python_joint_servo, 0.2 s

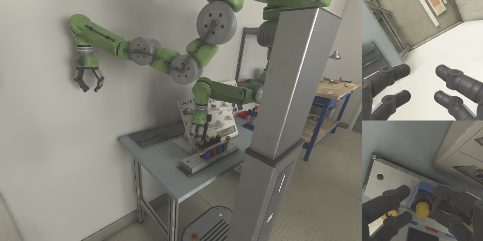R joints -70 -32 63 73 133 130 -92, 194 118 125, 0 0 -100, 42 -91 0, 28, tips 19 -22 147, 18 22 147, -18 22 147, -18 -22 146. L joints 30 33 62 16 123 144 -28, 561 478 343, 0 -1 -100, 51 86 0, 30, tips 19 23 147, 18 -23 147, -18 -23 146, -18 23 147. Torso joints 823. Base. Camera -329 688 551, 69 -60 -40, -64 -77 4
right.servo_j([-1.227, -0.555, 1.093, 1.270, 2.319, 2.273, -1.601])
right.gripper.move(0.028)
right.move_thumb(0.019, -0.022, 0.147)
right.move_index(0.018, 0.022, 0.147)
right.move_middle(-0.018, 0.022, 0.147)
right.move_ring(-0.018, -0.022, 0.146)
left.servo_j([0.531, 0.582, 1.079, 0.278, 2.150, 2.517, -0.488])
left.gripper.move(0.030)
left.move_thumb(0.019, 0.023, 0.147)
left.move_index(0.018, -0.023, 0.147)
left.move_middle(-0.018, -0.023, 0.146)
left.move_ring(-0.018, 0.023, 0.147)
torso.move(0.823)
base.move(0.000, 0.000, 0.000)

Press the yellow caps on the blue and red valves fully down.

right.servo_j([-1.228, -0.544, 1.063, 1.272, 2.341, 2.240, -1.579])
left.servo_j([0.531, 0.581, 1.081, 0.277, 2.149, 2.518, -0.488])
left.gripper.move(0.029)
left.move_thumb(0.019, 0.022, 0.147)
left.move_middle(-0.018, -0.022, 0.145)
